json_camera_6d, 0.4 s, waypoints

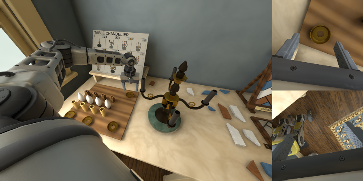R 439 149 -58, 0 72 69, 80 41 -43, 110. L -37 -10 622, 0 73 69, -100 -6 6, 75. Base. Head 36 44. Camera 509, 0 -72 -69
{"right": {"position": [0.439, 0.149, -0.058], "rotation": [0.596, -0.555, 0.580, 0.803, 0.412, -0.431], "gripper": 0.110}, "left": {"position": [-0.037, -0.010, 0.622], "rotation": [-0.081, 0.684, -0.725, -0.997, -0.056, 0.059], "gripper": 0.075}, "base": [0.000, 0.000, 0.000], "head": [0.636, 0.762]}

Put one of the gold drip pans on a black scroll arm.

{"right": {"position": [0.439, 0.150, -0.058], "rotation": [0.596, -0.555, 0.580, 0.803, 0.412, -0.431], "gripper": 0.110}, "left": {"position": [-0.046, 0.020, 0.661], "rotation": [-0.027, 0.689, -0.724, -1.000, -0.019, 0.019], "gripper": 0.075}, "base": [0.000, 0.000, 0.000], "head": [0.636, 0.762]}
